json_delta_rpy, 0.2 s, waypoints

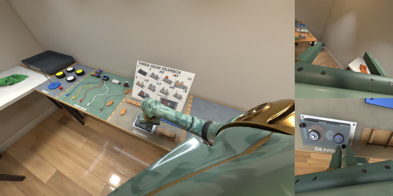R 333 -194 61, -1 1 -100, -56 -83 0, 13. L 222 634 610, 32 95 -7, 91 -28 29, 110. Base. Head -31 48. Camera 106 -41 641, 57 -34 -75, -52 -85 0

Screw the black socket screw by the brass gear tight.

{"right": {"position": {"x": -1.8, "y": -2.3, "z": -0.5}, "rotation": {"roll": 0.2, "pitch": -0.6, "yaw": 27.1}}, "left": {"position": {"x": -0.9, "y": -0.5, "z": -0.4}, "rotation": {"roll": 0.1, "pitch": 0.0, "yaw": 0.0}}, "base": {"forward": 0.1, "left": 0.1, "turn_left": 0.0}, "head": {"pan": 0.1, "tilt": 0.0}}
